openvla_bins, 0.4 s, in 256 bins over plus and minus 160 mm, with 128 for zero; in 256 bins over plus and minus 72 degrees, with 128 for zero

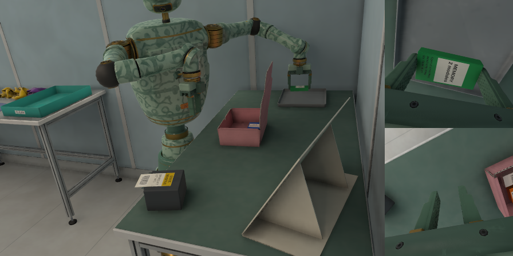R 12 -67 1226, 11 92 37, 55 -37 75, 30. L 572 -221 1707, 11 92 38, 95 1 -31, 89. Base. Camera 595, -12 -92 -38

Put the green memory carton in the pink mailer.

128 128 128 128 128 128 69 70 120 100 125 104 118 165 128 128 128
